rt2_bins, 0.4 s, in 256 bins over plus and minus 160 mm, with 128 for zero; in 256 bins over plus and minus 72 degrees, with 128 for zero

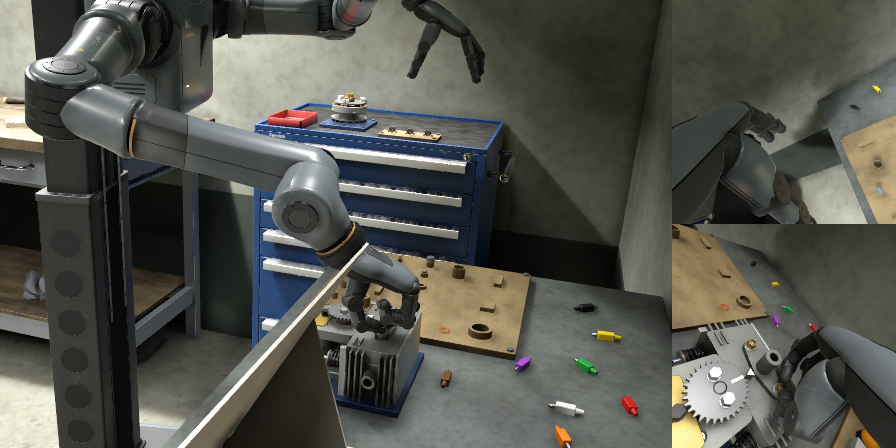R 525 -541 82, 4 3 -100, 96 27 4, 0, tips 17 35 107, 25 57 108, 6 44 71, -13 40 63. L 606 -12 362, 0 0 -100, -100 0 0, 96, tips 17 13 122, 29 -106 123, 6 -107 125, -18 -107 121. Base. Camera 523 -1417 522, -7 95 -32, 99 9 4

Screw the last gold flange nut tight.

0 127 129 128 129 128 76 255 129 130 128 128 126 127 128 128 125 128 128 125 128 128 128 128 128 128 0 128 128 128 128 128 128 128 128 128 128 128 128 128 128 128
